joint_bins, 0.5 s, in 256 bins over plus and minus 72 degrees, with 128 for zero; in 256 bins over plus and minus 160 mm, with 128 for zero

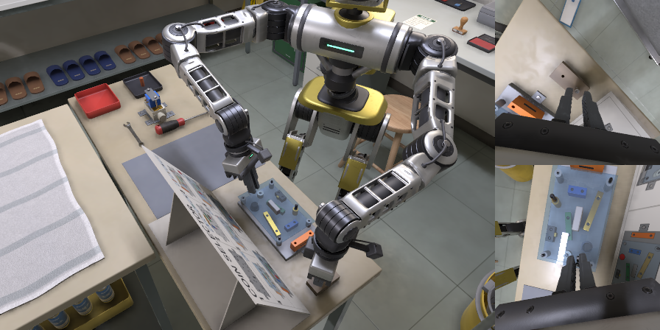R joints 92 36 -103 98 -82 63 -27, 454 -77 68, 2 29 -96, 100 -5 0, 8. L joints 75 15 -67 46 -113 93 122, 598 165 49, 0 0 -100, 100 8 0, 18. Torso joints 366. Base. Camera 1008 202 803, -61 -33 -73, -47 88 0

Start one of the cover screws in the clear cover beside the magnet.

134 111 123 118 125 149 113 0 128 128 128 128 128 128 128 42 128 128 128 128
